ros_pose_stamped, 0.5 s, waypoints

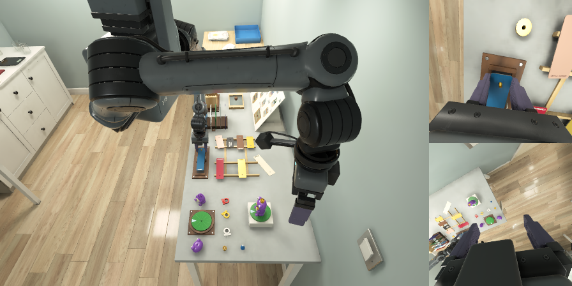R 541 -374 659, 0 0 -100, 0 -100 0, 94. L 69 236 35, 0 0 -100, 97 25 0, 42. Base. Camera 468 -675 1109, -23 66 -72, 96 28 -5
right_pose: {position: {x: 0.5406, y: -0.3737, z: 0.6592}, orientation: {x: 1.000, y: 0.000, z: 0.000, w: 0.000}}
right_gripper: {position: 0.0940}
left_pose: {position: {x: 0.0694, y: 0.2355, z: 0.0354}, orientation: {x: -0.611, y: -0.792, z: 0.000, w: 0.002}}
left_gripper: {position: 0.0417}
base: {forward: 0.0000, left: 0.0000, turn_left: 0.000}

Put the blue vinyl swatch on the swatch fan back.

right_pose: {position: {x: 0.5406, y: -0.3737, z: 0.6589}, orientation: {x: 1.000, y: 0.000, z: 0.000, w: 0.000}}
left_pose: {position: {x: 0.0698, y: 0.2358, z: 0.0248}, orientation: {x: -0.607, y: -0.795, z: 0.000, w: 0.001}}
left_gripper: {position: 0.0384}
base: {forward: -0.0002, left: -0.0002, turn_left: 0.000}
